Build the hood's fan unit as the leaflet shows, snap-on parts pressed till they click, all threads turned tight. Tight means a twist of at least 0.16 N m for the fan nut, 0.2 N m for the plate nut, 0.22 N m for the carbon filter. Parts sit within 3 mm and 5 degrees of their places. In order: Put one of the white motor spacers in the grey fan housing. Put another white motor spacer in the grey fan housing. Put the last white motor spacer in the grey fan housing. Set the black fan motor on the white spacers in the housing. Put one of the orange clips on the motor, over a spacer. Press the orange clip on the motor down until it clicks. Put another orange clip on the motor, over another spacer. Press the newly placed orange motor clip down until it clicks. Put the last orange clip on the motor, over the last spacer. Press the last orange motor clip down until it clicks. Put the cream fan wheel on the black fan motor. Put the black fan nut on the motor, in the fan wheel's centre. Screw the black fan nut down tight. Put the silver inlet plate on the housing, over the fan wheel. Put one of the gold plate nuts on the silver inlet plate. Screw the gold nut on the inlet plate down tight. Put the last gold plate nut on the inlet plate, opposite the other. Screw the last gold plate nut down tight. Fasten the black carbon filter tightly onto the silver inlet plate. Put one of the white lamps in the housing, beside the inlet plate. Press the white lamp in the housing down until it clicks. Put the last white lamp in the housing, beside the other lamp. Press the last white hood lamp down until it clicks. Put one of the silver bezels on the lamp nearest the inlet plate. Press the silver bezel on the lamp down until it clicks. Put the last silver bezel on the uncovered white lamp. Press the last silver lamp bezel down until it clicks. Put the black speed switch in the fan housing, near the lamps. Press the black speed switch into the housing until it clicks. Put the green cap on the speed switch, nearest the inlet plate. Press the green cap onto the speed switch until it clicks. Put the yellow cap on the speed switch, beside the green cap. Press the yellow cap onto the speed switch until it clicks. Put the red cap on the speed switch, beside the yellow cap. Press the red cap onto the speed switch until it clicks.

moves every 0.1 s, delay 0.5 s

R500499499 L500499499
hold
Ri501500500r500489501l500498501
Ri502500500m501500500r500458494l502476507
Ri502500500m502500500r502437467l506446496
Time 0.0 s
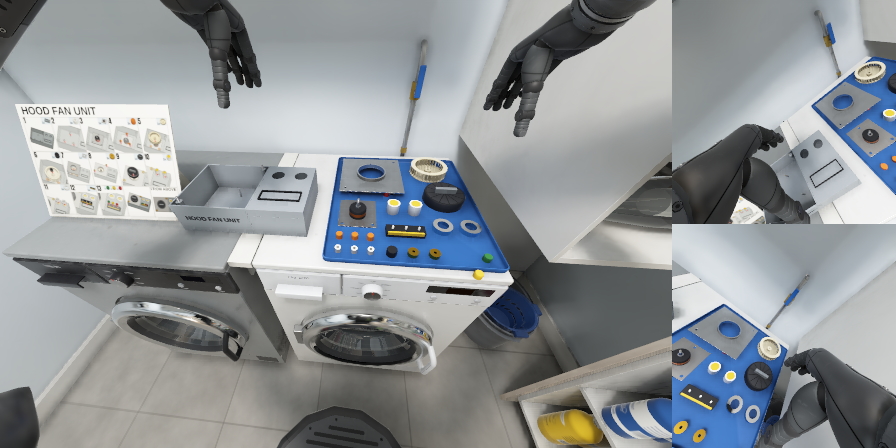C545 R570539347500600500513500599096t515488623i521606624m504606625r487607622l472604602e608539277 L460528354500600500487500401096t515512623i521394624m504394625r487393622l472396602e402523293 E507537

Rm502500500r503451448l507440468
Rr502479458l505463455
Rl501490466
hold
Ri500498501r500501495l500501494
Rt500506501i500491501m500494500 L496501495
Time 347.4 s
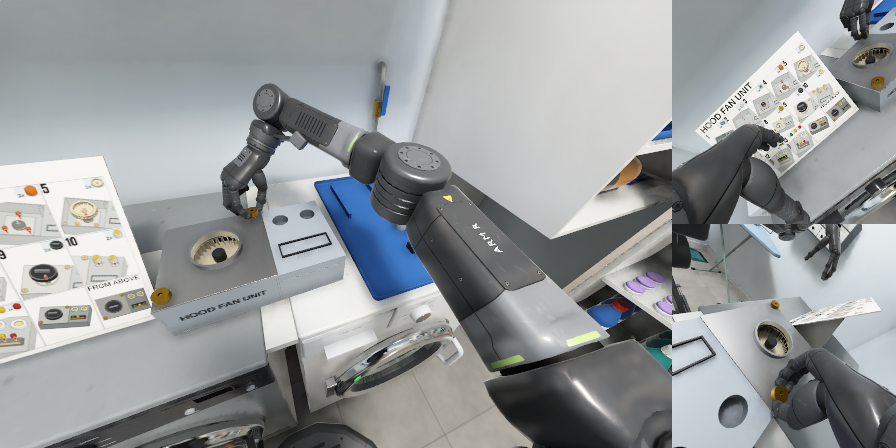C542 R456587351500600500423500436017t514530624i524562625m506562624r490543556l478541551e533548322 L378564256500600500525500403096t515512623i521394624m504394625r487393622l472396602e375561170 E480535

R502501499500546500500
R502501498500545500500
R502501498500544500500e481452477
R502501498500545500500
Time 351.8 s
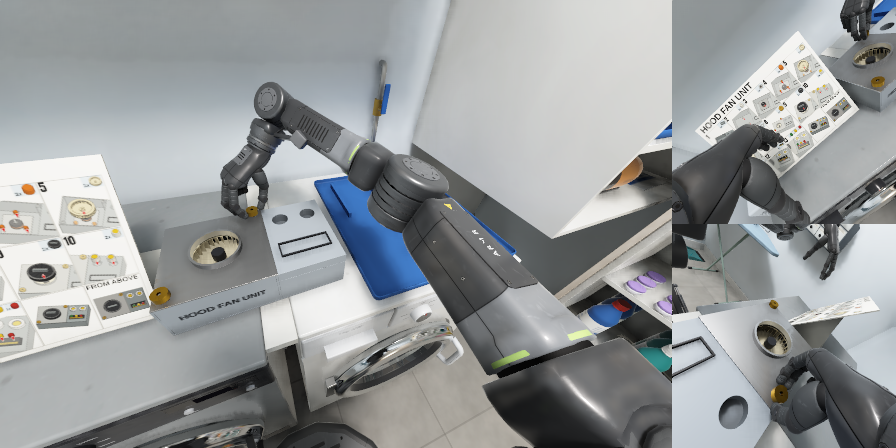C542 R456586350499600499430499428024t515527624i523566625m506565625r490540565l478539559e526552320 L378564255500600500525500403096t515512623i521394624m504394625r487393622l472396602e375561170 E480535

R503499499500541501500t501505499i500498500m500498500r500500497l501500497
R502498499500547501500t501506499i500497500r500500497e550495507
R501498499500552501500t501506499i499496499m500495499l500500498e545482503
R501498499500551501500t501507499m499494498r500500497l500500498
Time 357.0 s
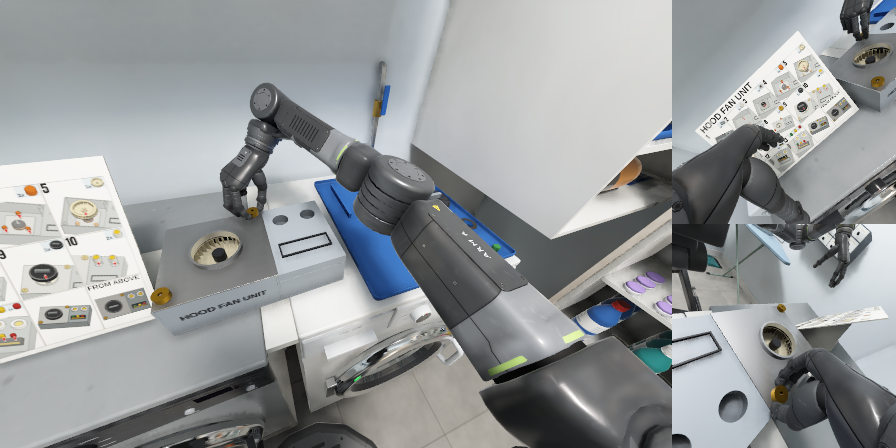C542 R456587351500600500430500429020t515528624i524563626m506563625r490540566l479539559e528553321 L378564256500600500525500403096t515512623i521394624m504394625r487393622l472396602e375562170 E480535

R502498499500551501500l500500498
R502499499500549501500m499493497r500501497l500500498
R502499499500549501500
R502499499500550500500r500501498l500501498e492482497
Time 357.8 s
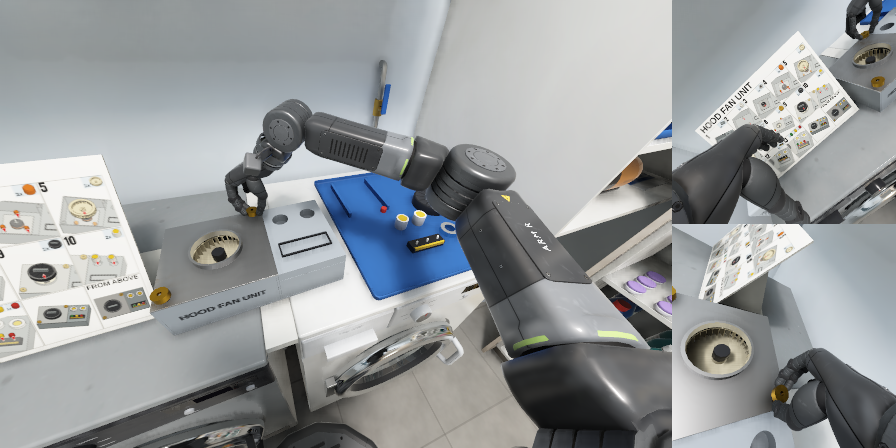C542 R456587350500600500408500540018t514530624i524562625m506564625r490541559l479540553e555546325 L378564255500600500525500403096t515512623i521394624m504394625r487393622l472396602e375561170 E480535

R501499499500563499500e442485484
R501499499501563499500m500493498r499501499
R501499499500562499500
R501499499500561499500t502509498m500494498
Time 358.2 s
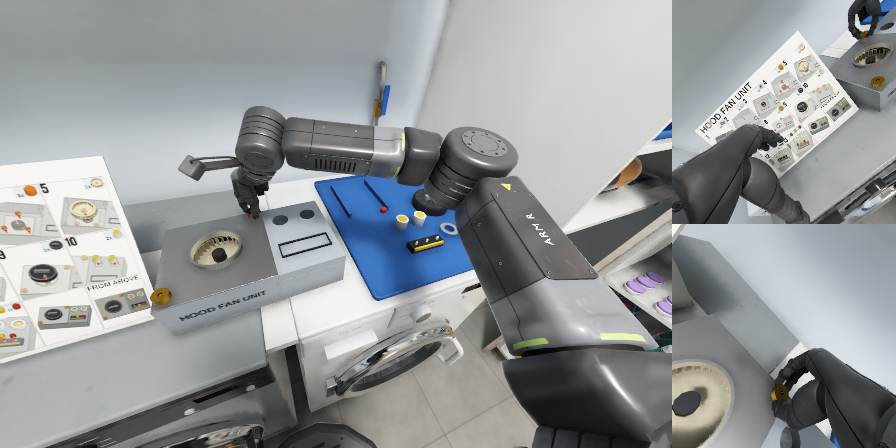C542 R456587350499600499457501590018t514531624i524563625m506564625r490541557l478541552e545541323 L378564256500600500525500403096t515512623i521394624m504394625r487393622l472396602e375562170 E480535

R501499498500547499500t501504499i499498499m500497499
Rt500501500i500501500m500501500r501500500
R502499498500490499500t500499500i500501500m500501500e507494502
R503499499500462499500t500498500i500502500m500501500
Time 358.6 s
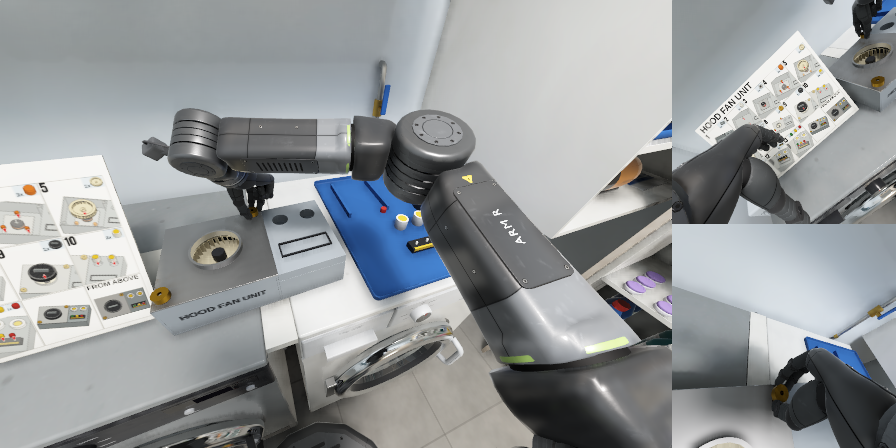C542 R456587350499600500537501593018t515530624i524562625m506564625r490542556l478541551e524538317 L378564256500600500525500403096t515512623i521394624m504394625r487393622l472396602e375561170 E480535

R503498500500444500500t500497500i500502500m500501500
R503499500500439500500e556492520
R502498500500439500500r500499501l500500501
R501498499500439500500i500501500r499499502
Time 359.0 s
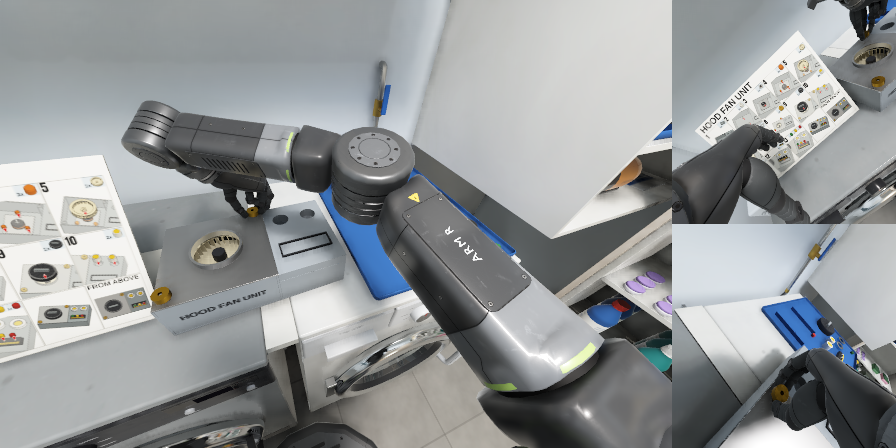C542 R456587350499600501577500563020t514530624i524564625m506565626r490543556l478541551e514540313 L379564256500600500525500403096t515512623i521394624m504394625r487393622l472396602e376561170 E480535

R501498500500438500500l501497503e551512512
R502498501500438501500m500501500r500499506l501498505
R502498501500442501500i499500500r500499504l500499503e536518506
R501498501500446501500l500500502
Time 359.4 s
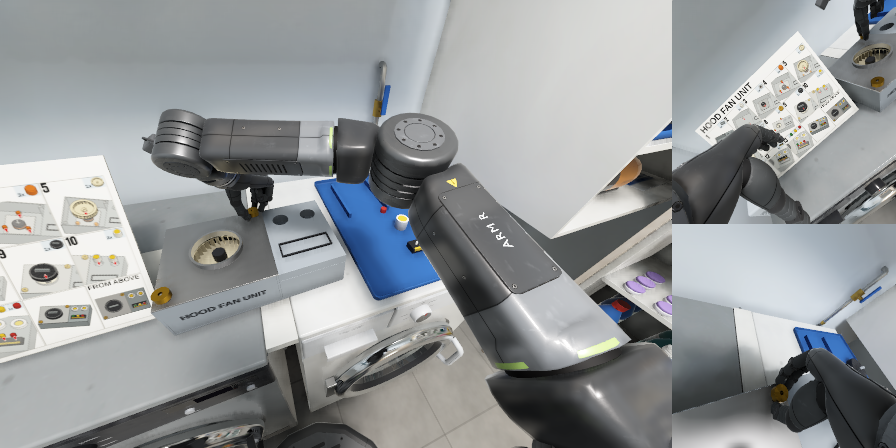C542 R456587350500600500517500599025t514527624i524566625m506566626r491543556l478541551e534537320 L378564256500600500525500403096t515512623i521394624m504394625r487393622l472396602e375561170 E480535

R501498501500449501500r500500502l501499502
R501500502500451501500l501499503
R501499502500451501500r500500502
R500499501500449501500r500500502
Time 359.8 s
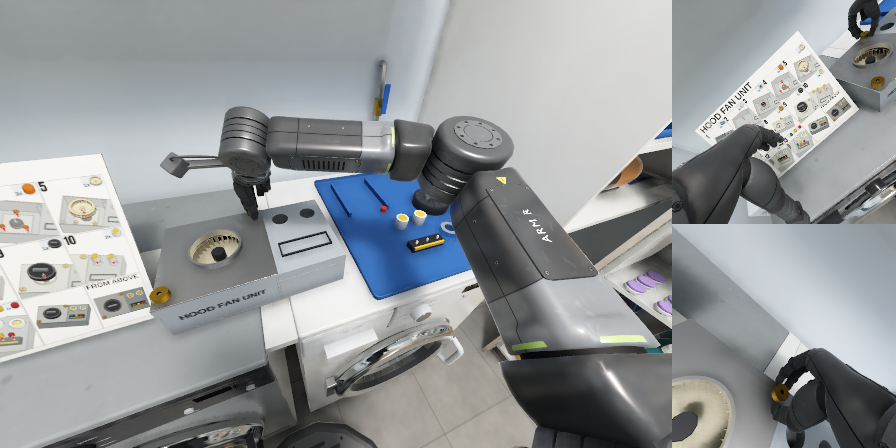C543 R456587350501600500440501580025t514527624i524567625m506567626r490541561l479539555e552542324 L378563255500600500525500403096t515512623i521394624m504394625r487393622l472396602e375561170 E480535

R500499500500447500500r500500502l500501501
R500500500500447500500
R500499499500453500500
R501500499500458500500
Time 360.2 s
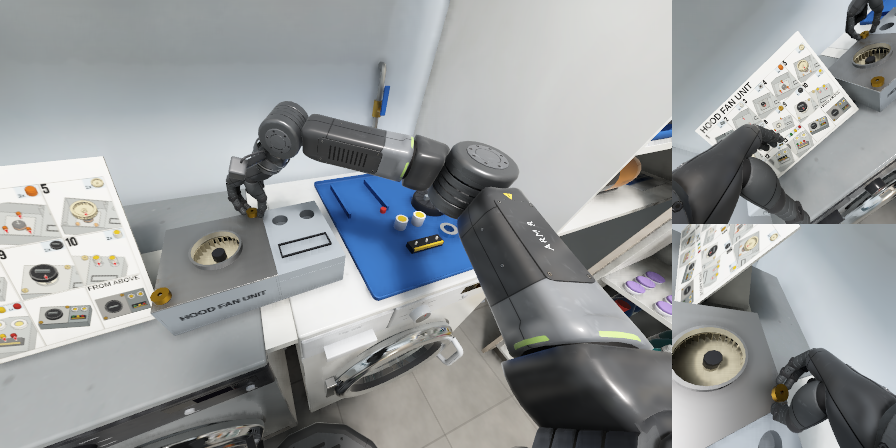C542 R456587351501600500401501517026t514527624i523567625m506567626r490541564l479538558e553551325 L378564256500600500525500403096t515512623i521394624m504394625r487393622l472396602e375562170 E480535

R501499499500466500500t501505500i500495500m500494500
R502499499500479500500
Rt500502500i500496500
R502498500501499500500t500504499i500500499m500500499
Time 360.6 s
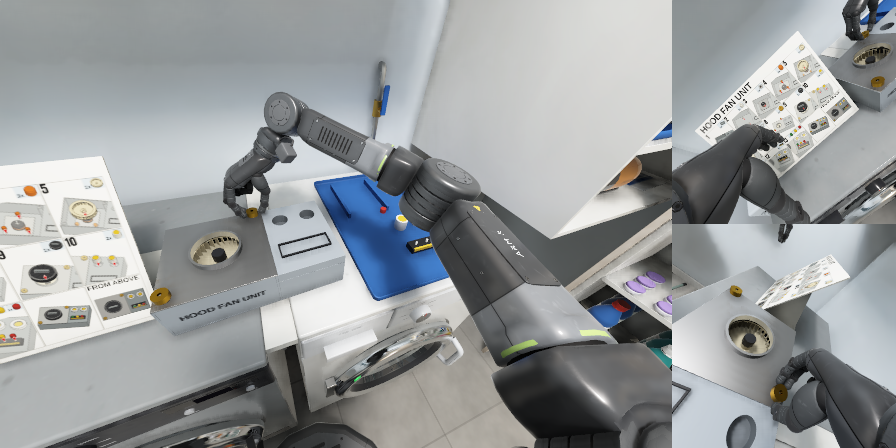C542 R456587351500600499413500451026t514527624i523567625m506567626r490541566l479539559e537555324 L378564256500600500525500403096t515512623i521394624m504394625r487393622l472396602e375562170 E480535

R502499501501508500500t501509498i500498499m500498498r500500498l500500498
R502499501501521500500t501512496i499497498m500496497r500500497l501500497
R502499499500532500500t501511497i499496499r500500497e549508515
R502498499500540500500i499494498m500494498r500500497l501501497
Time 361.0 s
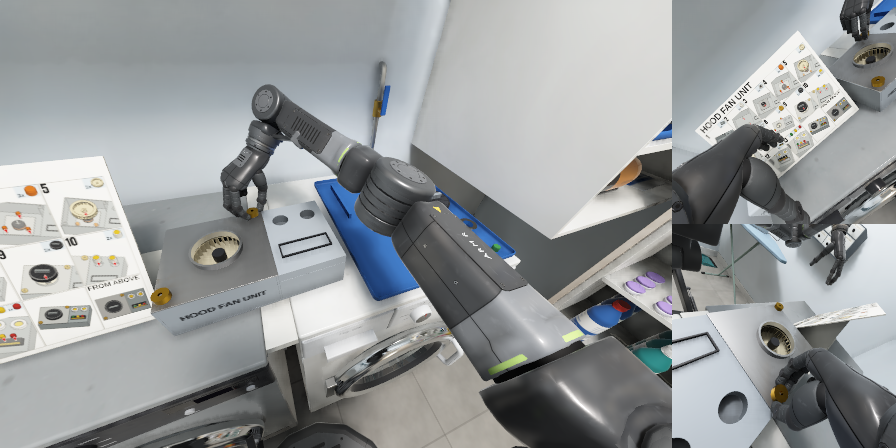C542 R456587351500600499432499426021t515528625i524564626m506563626r490541566l479539559e524553320 L378564256500600500525500403096t515512623i521394624m504394625r487393622l472396602e376562170 E480535

R502498499500547500500r500500497
R502498499500552501500i499494499r500500497l500500498
R502498499500553501500r500500497l500500498
R502498499500551501500e526478499
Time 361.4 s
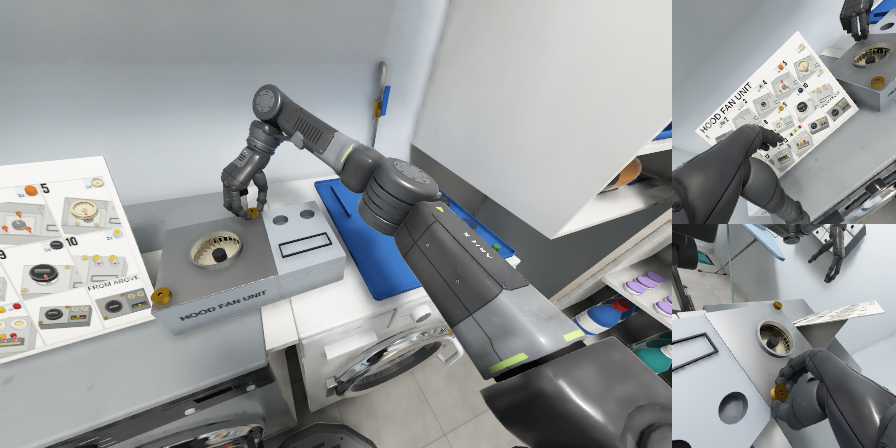C542 R456588351501600500421500438019t515530624i524564625m506563625r490541563l479539557e534555323 L378564256500600500525500403096t515512623i521394624m504394625r487393622l472396602e375562170 E480535

R501498499500550500500r500501497l500501498
R501498499500549500500e500481498
R501499498500551500500
R501499498500554500500m500495498r499501499l500501499
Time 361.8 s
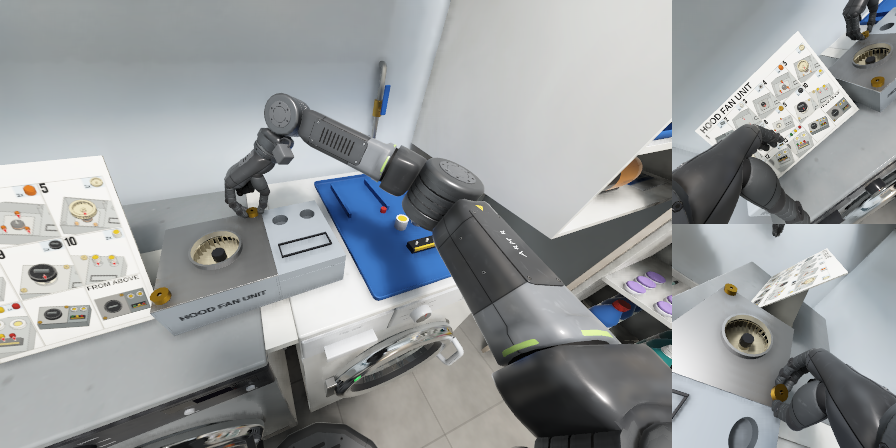C542 R456587351501600500400501496018t515531624i524564625m506563625r490541560l479540554e552554325 L378564256500600500525500403096t515512623i521394624m504394625r487393622l472396602e375562170 E480535

R501499499500558500500e465480494
R500499499500561500500
R500499499500562500500
R500499499500562499500e441492484
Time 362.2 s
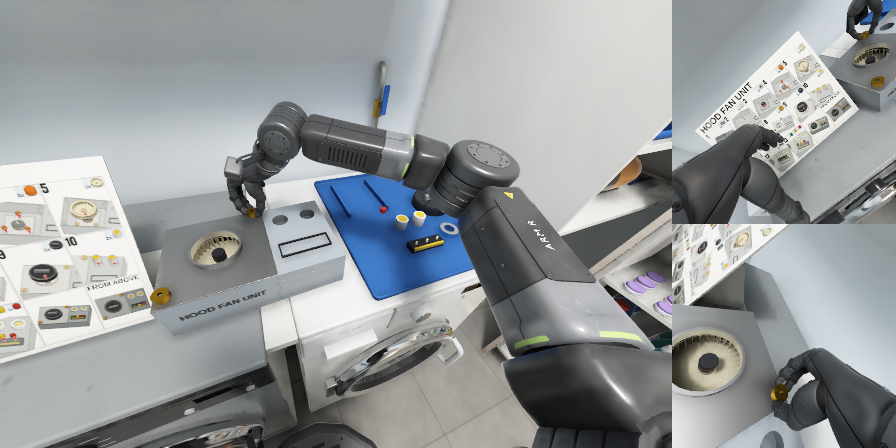C542 R456587350500600499419501559018t514531624i524564625m506563625r490541557l479541552e553546325 L378564256500600500525500403096t515512623i521394624m504394625r487393622l472396602e375562170 E480535

R501499499500562499500
R501499499500563499500
R501500499499559499500t503511497r500501499
R501499498499539499500
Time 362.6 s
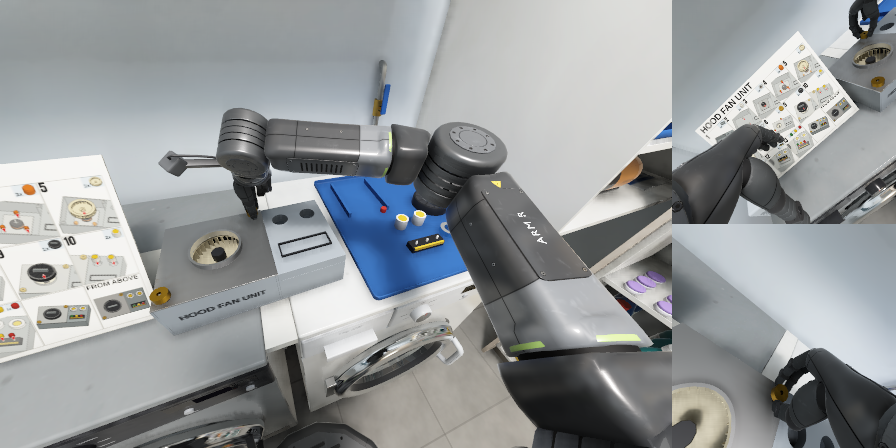C542 R456587350499600500493500600018t514530624i524563625m506563625r490542556l478542551e538540322 L378564256500600500525500403096t515512623i521394624m504394625r487393622l472396602e375561170 E480535

R501499498499518500500
hold
Rt503507499i499496499m500497499
hold
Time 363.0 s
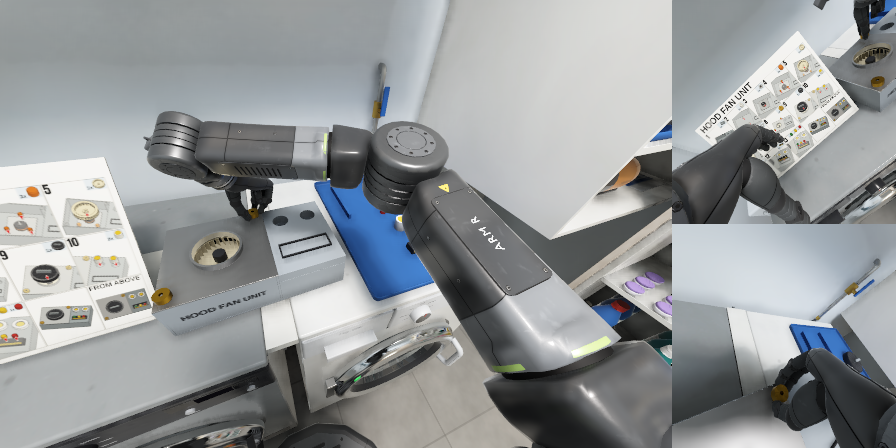C542 R456588351499600501560500580018t514530624i524563625m506563625r490542556l478542551e517542315 L378565256500600500525500403096t515512623i521394624m504394625r487393622l472396602e375562170 E480535

Rt501504499i499498499m500498499
Rt499500500i500499500m500499500
R502499499500487500500t499499500i500501500m500501500
R502499500500466500500t500498500i500501500m500501500e531491515
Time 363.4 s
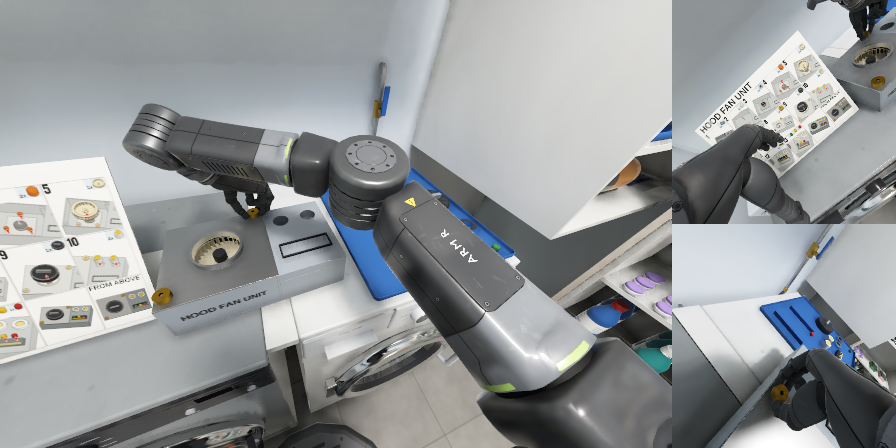C542 R456588351499600500578500562018t514530624i524563625m506563625r490543556l478542551e512543313 L378565256500600500525500403096t515512623i521394624m504394625r487393622l472396602e375562170 E480535

R502499500500448500500t500498500i500502500m500502500
R503499500500441500500e556490520
R503498499500439501500
R502498499500438501500t500499500m500501500r500499504l500499503
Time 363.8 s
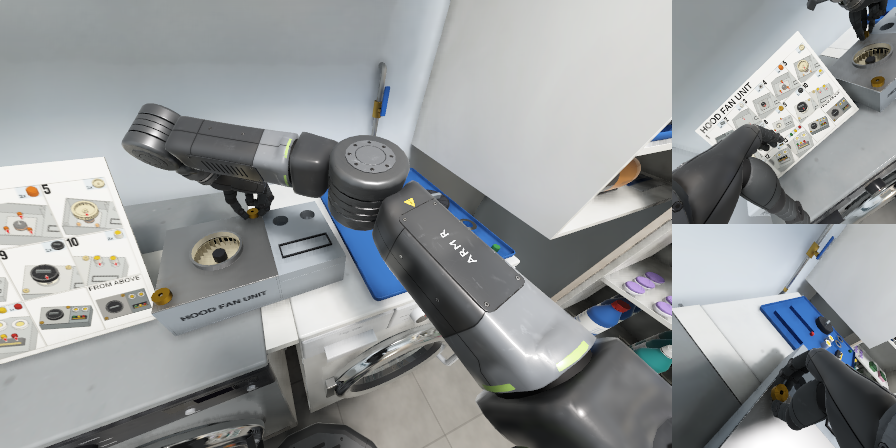C542 R456588350500600500578500563020t514530624i524564626m506564625r490543556l478542551e513543313 L378565256500600500525500403096t515512623i521394624m504394625r487393622l472396602e375562170 E480535

R501498500500438501500i499501500r500499503e554511512
R501499501500438500500t501499500r500498506l501498506
R502498501500441501500r500499504
R502499500500444501500r500500504l500500503e527518504
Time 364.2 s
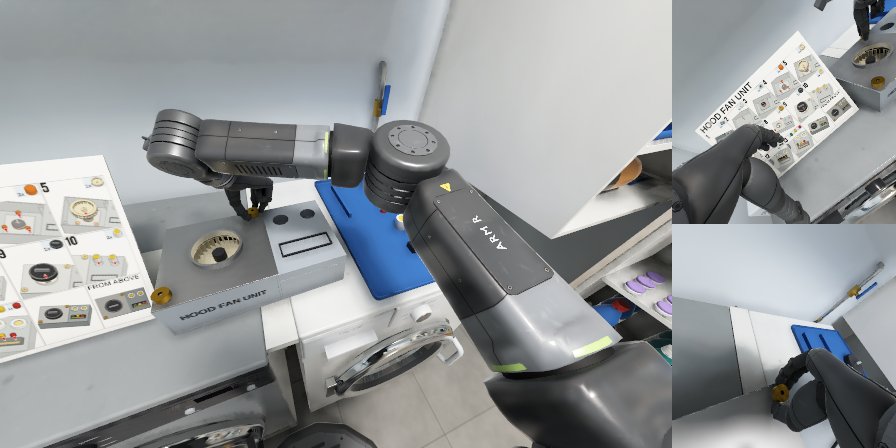C542 R456587350500600500522500598024t514528624i524566626m506566625r490543556l478542551e533539321 L378564256500600500525500403096t515512623i521394624m504394625r487393622l472396602e375561170 E480535

R501498501500448502500r500500502l500500502
R500498501500450501500r500500502
R500500501499449501500r500500502
R501499501500448500500r500500502l501500501
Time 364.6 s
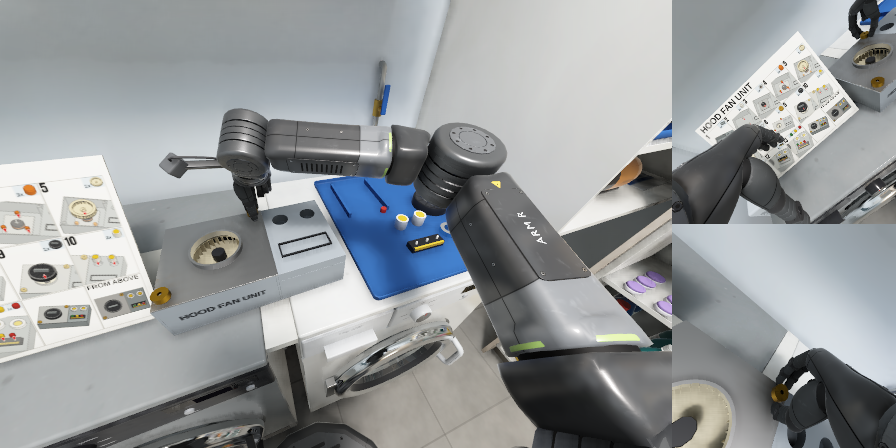C542 R456587350501600500443501582026t515527624i524567626m506567625r490541561l478540556e551544324 L378564256500600500525500403096t515512623i521394624m504394625r487393622l472396602e375562170 E480535

R501500501500446501500
R501499500500447501500r500499501
R500500499500452501500
R500499500501457500500
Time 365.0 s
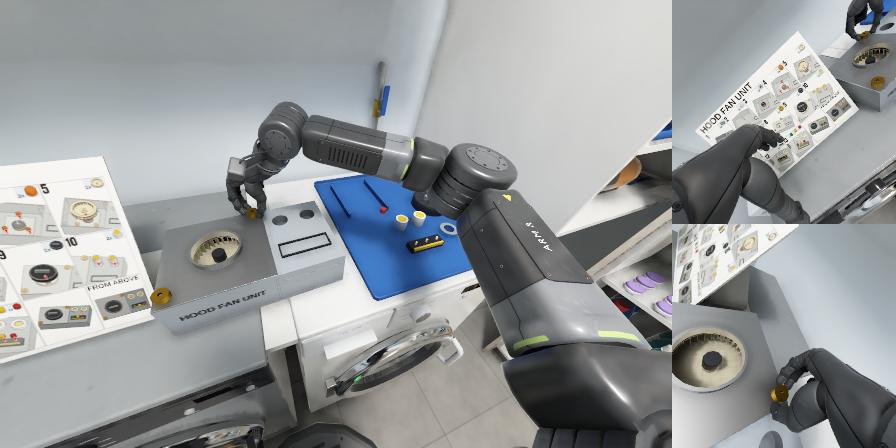C542 R456587350501600500403501526026t515527624i523567626m506567625r490541564l478539558e553552325 L378564256500600500525500403096t515512623i521394624m504394625r487393622l472396602e375562170 E480535

R501499499501466500500t500505500i500494500m501495500
R501498499501480500500
Rt500502500m500495500
R502499500t500504499i500499499m500500499r500500499
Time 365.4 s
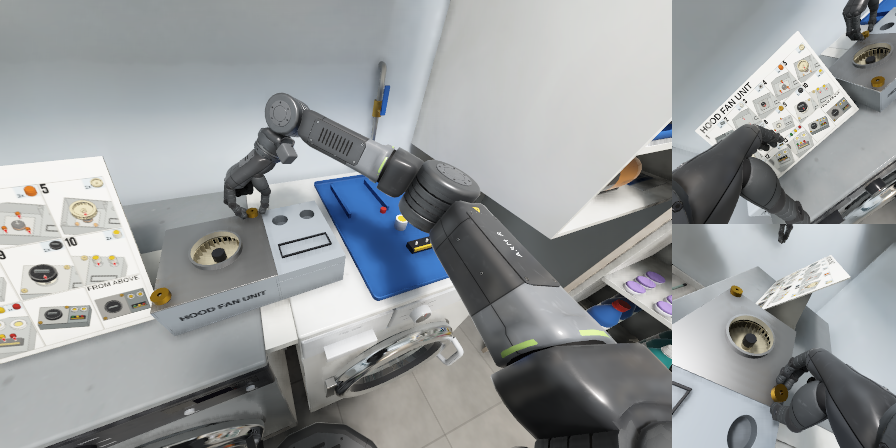C542 R456588351500600499409500458026t515527624i523567626m506567625r490540566l479539559e537556324 L378564256500600500525500403096t515512623i521394624m504394625r487393622l472396602e375562170 E480535

R502499500500509499500t500509497i499498498m499498498r500500497l500500498
R502499500500523499500t500512496i499496498m500496497
R502498500500534500500r500500497l501500497e550510514
R502498499500542501500t501510498i499494499m500495499r500500497
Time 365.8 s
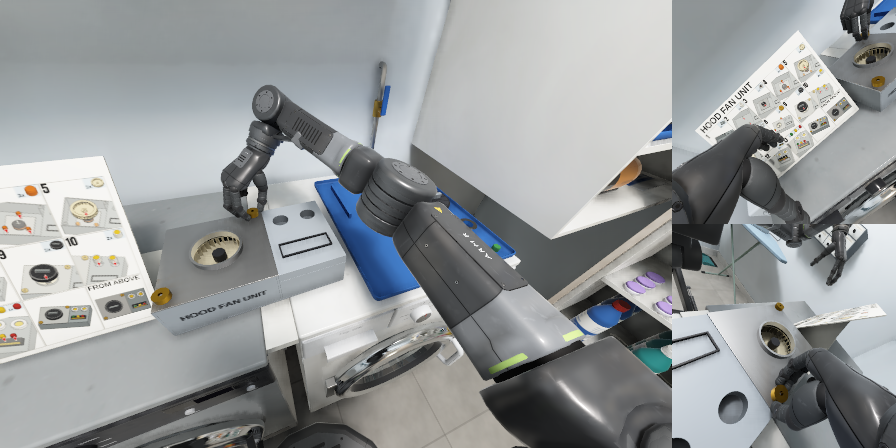C542 R456588351499600499432499427021t515528625i524563626m507564626r490540566l479539559e525553320 L378564256500600500525500403096t515512623i521394624m504394625r487393622l472396602e376562170 E480535

R502498499500549501500r500500497l501501498
R502498499500553501500r500500497l500500498
R502498499500553501500m500495498r500500497l500500498e534485502
R502499499500552500500
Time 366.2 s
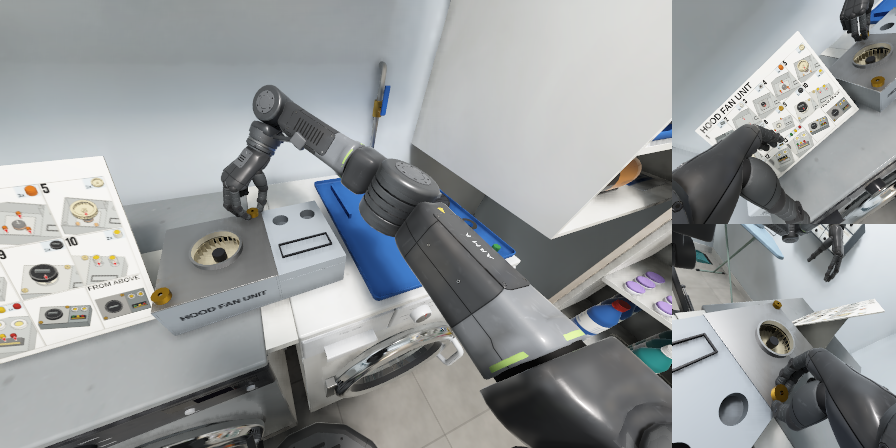C542 R456588351501600500420501440019t515530624i524564625m506564625r490540564l479539557e535556323 L378564256500600500525500403096t515512623i521394624m504394625r487393622l472396602e376562170 E480535

R502499499500552500500r500501498l500501498
R502499499500552500500
R501499499500554500500
R501499499500557500500t503509497r500501499l500501499
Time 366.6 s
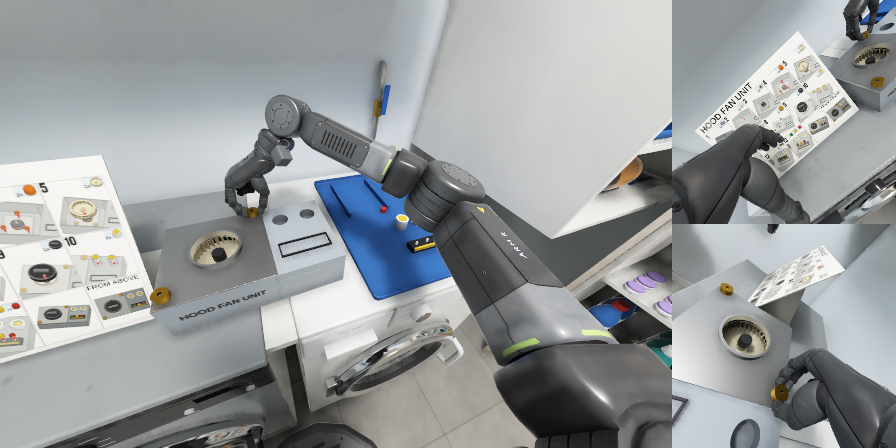C542 R456587350500600500400500500019t514531624i524564625m506564625r490540560l479540554e552554325 L378564256500600500525500403096t515512623i521394624m504394625r487393622l472396602e375561170 E480535

R501499499500560500500
R501499499500562499500
R501499499500563498500m500494498r499501499
R501499499500563498500e439494483
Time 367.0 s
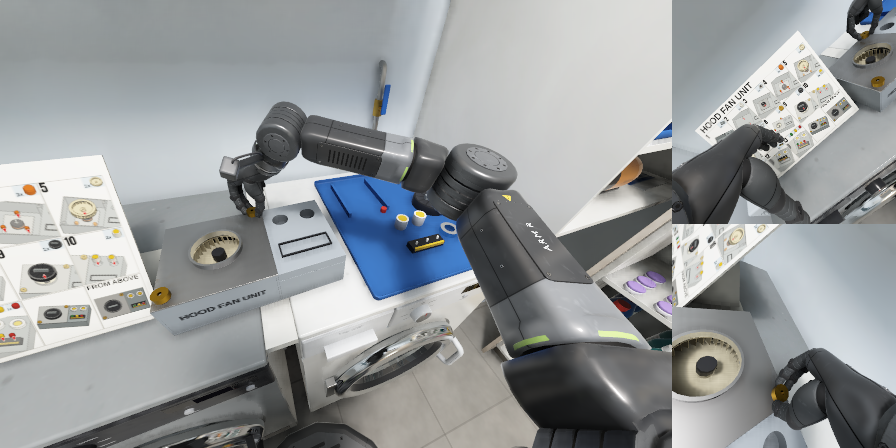C542 R456587350500600499423500563018t514531624i524564626m506564625r490540558l479541552e553546325 L378564256500600500525500403096t515512623i521394624m504394625r487393622l472396602e375561170 E480535

R501499498500562499500e440491478
R501499498500562499500e439494473
R501499498500552499500t501506499i500497499m500497499
R501499498500530499500t500501500i500499500m500499500
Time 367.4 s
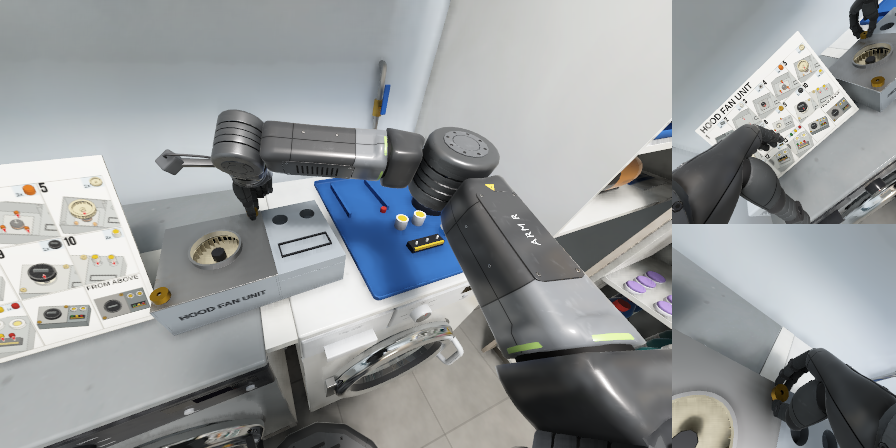C542 R456587350499600499491501600019t515531624i524564626m506564625r490541557l478542552e536542322 L378564256500600500525500403096t515512623i521394624m504394625r487393622l472396602e375561170 E480535

R501499499500500499500t500499500i500501500m500501500e496497497
R502499499500470499500t500498500i499502500m500501500e525488510
R502499499500449500500t500498500i499502500m500502500
R503499499500440500500t500498500
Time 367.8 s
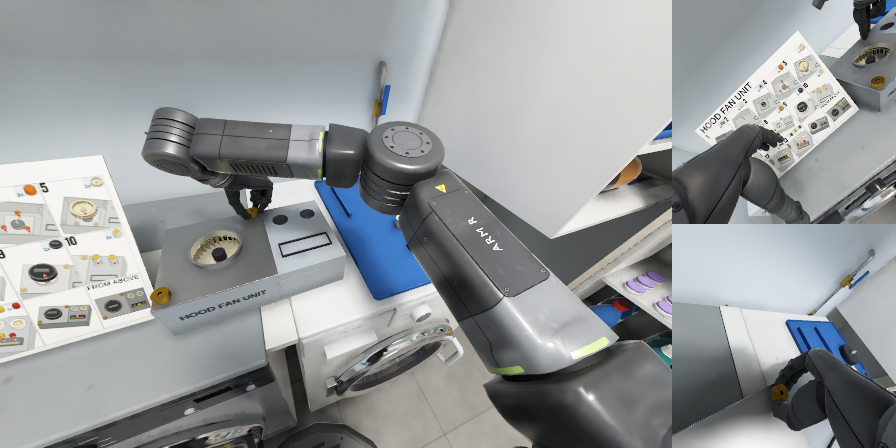C542 R456587350499600500567501574019t515530624i524563625m506563625r490542556l478542551e515540314 L378564256500600500525500403096t515512623i521394624m504394625r487393622l472396602e375561170 E480535

R502498500500439500500i500501500
R502498500500439500500e555503515
R501498500500438501500
R502498500500439501500r500500502l500499502e549512509
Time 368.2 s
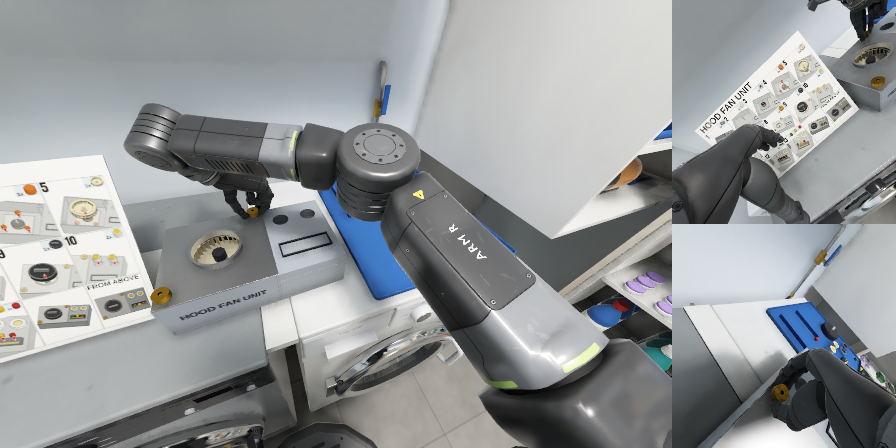C542 R456588350500600500560500580023t515528624i524566626m506565625r490542556l478542551e522538316 L379564256500600500525500403096t515512623i521394624m504394625r487393622l472396602e376561170 E480535

R502498500500441501500r500499506l500498504
R502498501500446501500l500499503
R501499501500449501500r500499504
R500499502500451501500l501500502
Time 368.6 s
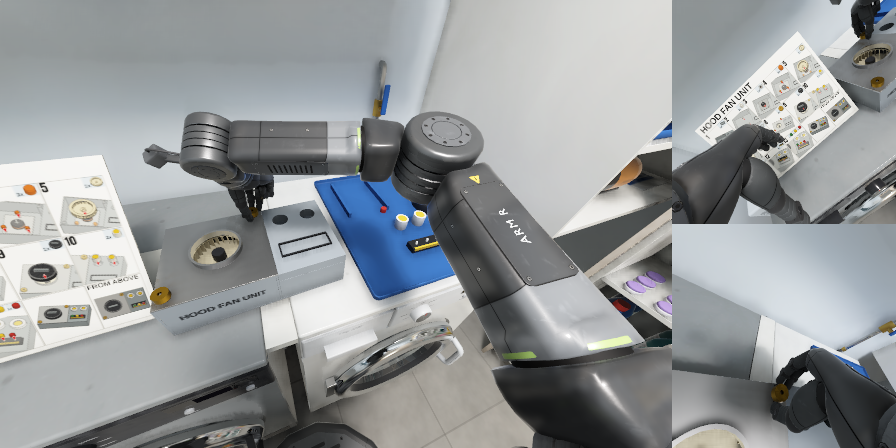C542 R456588350500600500482500598025t515527624i523567626m506567625r490542556l478542551e543539323 L378564256500600500525500403096t515512623i521394624m504394625r487393622l472396602e375561170 E480535

R500499501500451501500r500500502
R501499501500450500500r500500502
R501499500500447500500r500500502l500500502
R501500500500447500500r500500502
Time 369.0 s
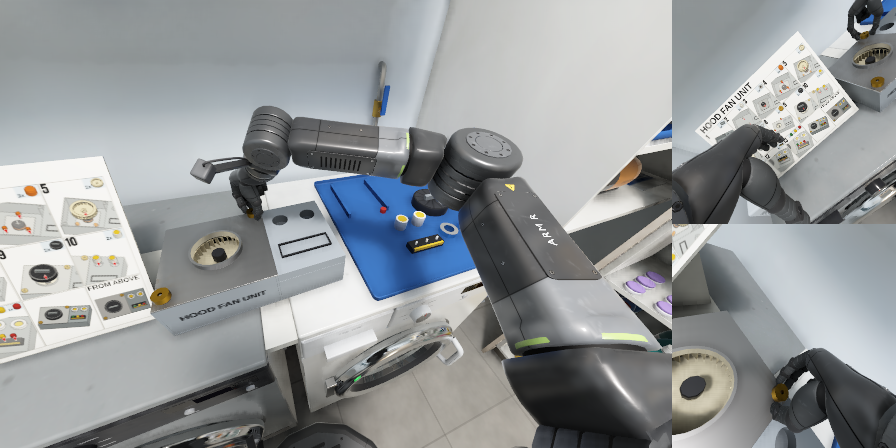C542 R456588350501600500419500558026t515527624i523567626m506567625r490541562l478540555e554546325 L378564256500600500525500403096t515512623i521394624m504394625r487393622l472396602e375562170 E480535

R500500499500451501500
R500500500500456500500l500500501
R501499499500462500500
R501498499501476500500
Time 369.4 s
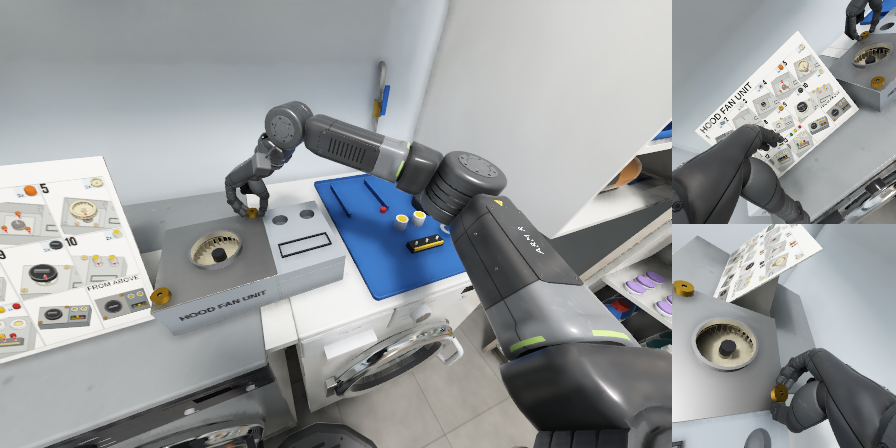C542 R456588351501600500401501487025t515527624i523567626m506567625r490540565l478540557e548555325 L378564256500600500525500403096t515512623i521394624m504394625r487393622l472396602e375562170 E480535

Rl501499501
hold
hold
R502499499500499500500i500498500m500499500
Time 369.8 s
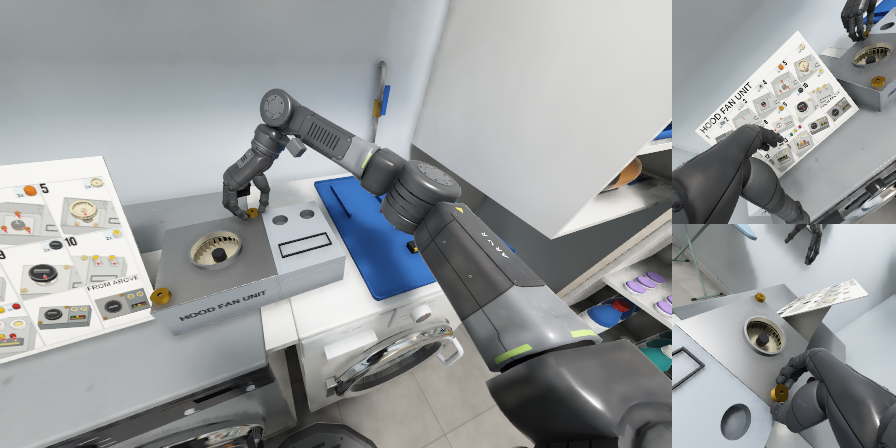C542 R456588351500600499422500438025t515527624i523567626m506567625r490540566l478540559e528554321 L378564256500600500525500403096t515512623i521394624m504394625r487393622l472396602e375562170 E480535

R501499499t500504500i500494500m500495500
Rm500495500
R501499500500503500500t500504500i500498500
R502499500500516500500t500502499i500497499m500499499
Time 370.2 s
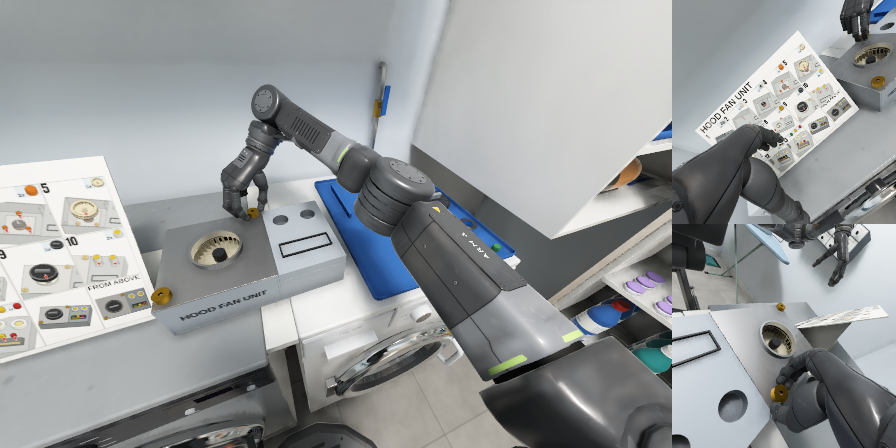C542 R456588351500600500432500427026t515527624i523567626m506567625r490540566l479539560e525553320 L378564256500600500525500403096t515512623i521394624m504394625r487393622l472396602e375561170 E480535

R502499500500529500500t500507498i500495498m500497498r500500498l500500498e545508514
R503499500500538500500t501511497i499493498m500495498r500500497l501500497
R503498499500545500500
R502498499500550500500r500500497l501501497
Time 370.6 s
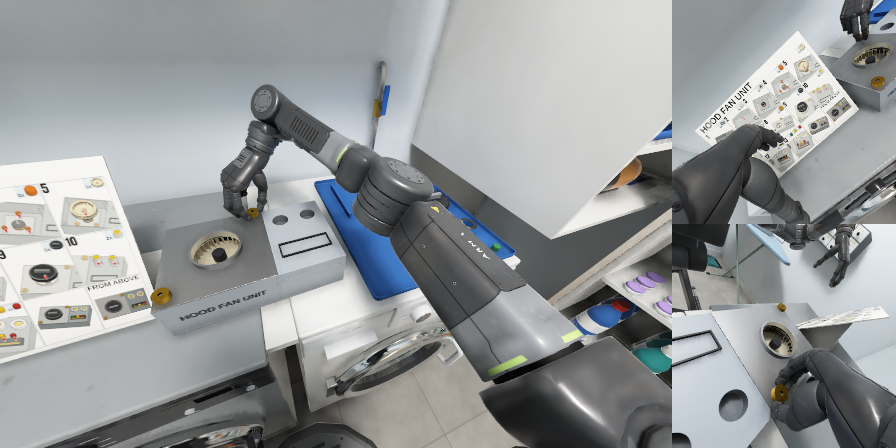C542 R456588351500600500432500426021t515528625i524563626m506564626r490540566l479539560e525553320 L378564256500600500525500403096t515512623i521394624m504394625r487393622l472396602e375562170 E480535

R502498499500552501500r500500497e541488503
R502498499500552501500l500500498
R502498499500550501500r500500497l500500498
R502498499500550501500
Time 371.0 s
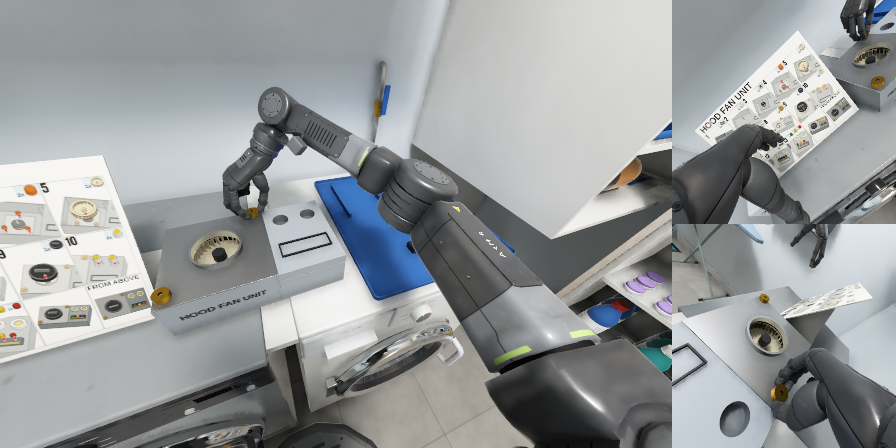C542 R456588351501600500410501457018t515530624i524563626m507563625r490540564l479539557e542555325 L378564256500600500525500403096t515512623i521394624m504394625r487393622l472396602e375561170 E480535

R502498499500550500500t503509498m499494498r500501497l500501498
R502498498500553500500
R502499498500557500500
R501499499501560500500i498492498r500501498l500501499
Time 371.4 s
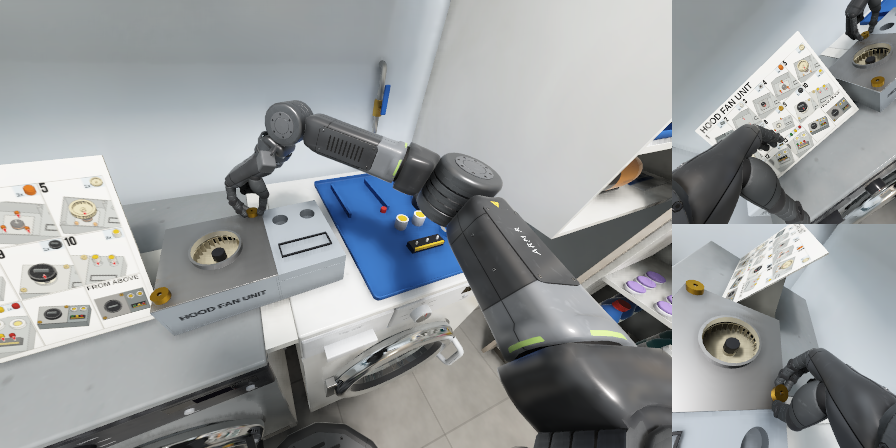C542 R456588350501600499405501531018t514530624i524563626m507563625r490540560l479540554e554550325 L378564256500600500525500403096t515512623i521394624m504394625r487393622l472396602e375561170 E480535

R501498499501562499500
R501498499500562499500
R501498499500562499500i498492497m500496498r500502499l500501499e440497483
R501498499500562499500
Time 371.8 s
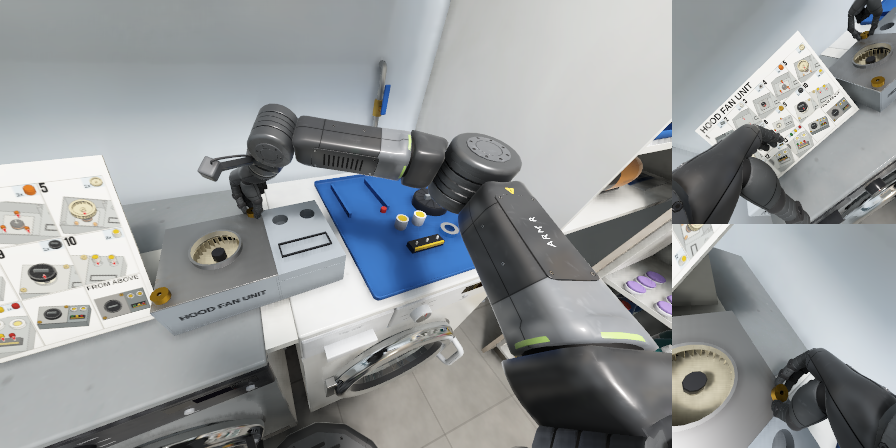C542 R456588350499600499447501585018t515531624i524564626m506563625r490541558l479541552e550542324 L378564256500600500525500403096t515512623i521394624m504394625r487393622l472396602e375561170 E480535

R501498498500562499500
R501498498500548499500t501504499i500497499m500498499r500499500
Rt501500500i500500501m500500501l500499501
R502498499501493499500t500499500i500501500m500501500e504496501
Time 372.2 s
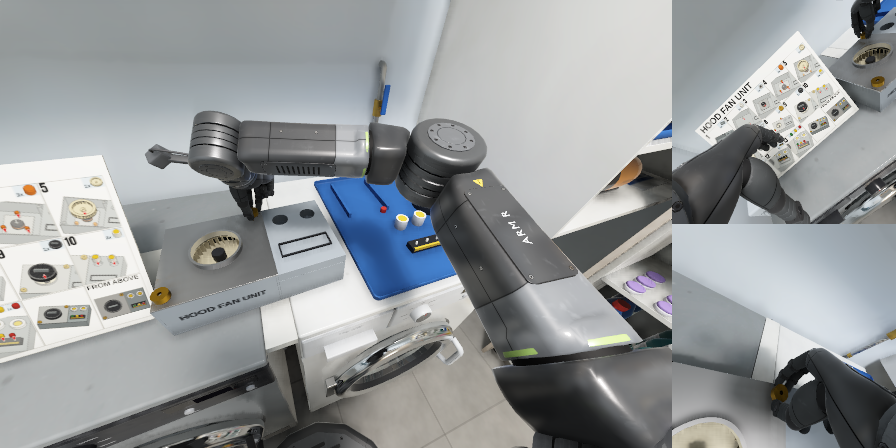C542 R456587350499600499516501599018t516530624i524563626m506562625r490542556l478541551e530540320 L378564256500600500525500403096t515512623i521394624m504394625r487393622l472396602e375561170 E480535

R503498499501464500500t500498500i500501500m500501500
R503499499500446500500t500498500i500502499m500502499e550487520
R502499500500439500500t500497500i500502500m500503500
R502498500500439500500t500498500m500502500
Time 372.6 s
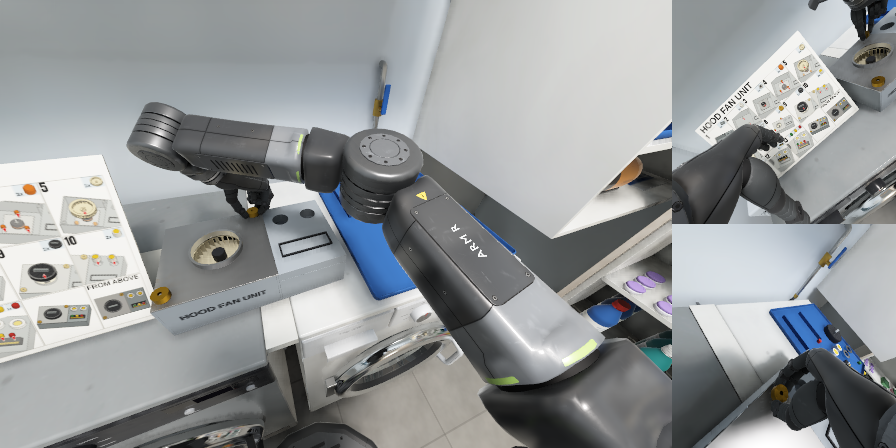C542 R456587350499600500577501564019t516530624i524564626m505563625r490543556l478542551e513543313 L379564256500600500525500403096t515512623i521394624m504394625r487393622l472396602e376561170 E480535

R501499500500439500500t500499500i500502500m500502500r500499504l501499502
R501499500500439501500l501498503e553509511
R501499500500439501500t499500500m501501500l501498503
R502498500500440501500i499500500r500499505l501499504
